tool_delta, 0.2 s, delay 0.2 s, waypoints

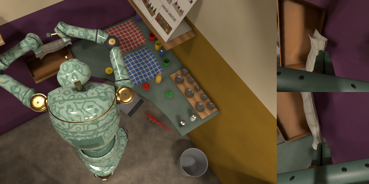R -449 1252 949, -24 87 42, -45 -49 75, 2. L -608 1252 861, -25 87 42, -45 -49 75, 2. Base. Camera 1451, 3 91 41, 100 -3 0

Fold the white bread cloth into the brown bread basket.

R543506516490500500499 L545506516490500500499 B500500500
